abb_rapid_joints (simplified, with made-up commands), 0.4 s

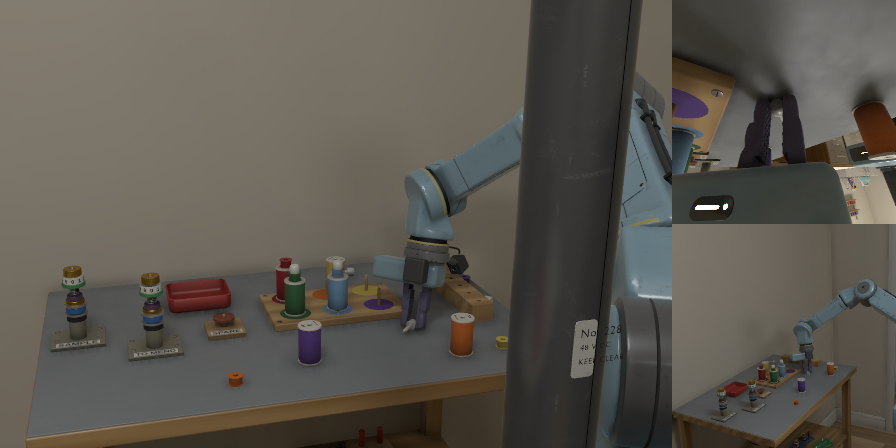R joints 28 64 44 80 -52 72 -136, 635 -19 815, -18 18 -97, -72 -70 0, 13. Torso joints 495. Base. Camera -416 413 1297, 92 -27 -28, -28 -96 0
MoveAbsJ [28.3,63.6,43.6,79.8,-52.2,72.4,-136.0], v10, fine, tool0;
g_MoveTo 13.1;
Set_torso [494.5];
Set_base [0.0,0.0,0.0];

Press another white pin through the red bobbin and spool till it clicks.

MoveAbsJ [25.8,60.0,42.5,80.5,-53.6,70.8,-132.1], v80, fine, tool0;
g_MoveTo 0.3;
